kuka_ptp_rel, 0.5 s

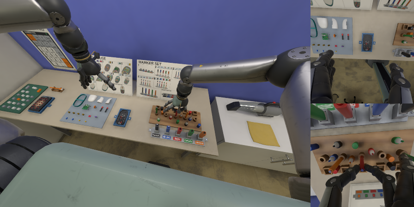R joints 100 12 -121 92 -61 8 77, 526 -53 107, 0 0 -100, -3 100 0, 7, tips 0 -13 145, 23 88 140, 0 11 146, -23 87 140. L joints 147 60 -138 116 -83 24 -133, 447 378 329, 0 0 -100, 0 -100 0, 126, tips 0 76 145, 23 -74 147, 0 -74 147, -23 -74 147. Torso joints 813. Base. Camera 127 17 709, 57 12 -81, 21 -98 0

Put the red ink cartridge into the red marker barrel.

R: PTP_REL {A1 6.58, A2 3.83, A3 3.36, A4 9.77, A5 -3.64, A6 2.24, A7 4.94}
R: GRIP(0.0)
R: SET_index({index_x 0.0, index_y -6.0, index_z 2.8})
R: SET_ring({ring_x 0.0, ring_y -5.6, ring_z 2.9})
L: PTP_REL {A1 0.07, A2 -0.01, A3 0.05, A4 0.08, A5 -0.05, A6 0.04, A7 0.07}
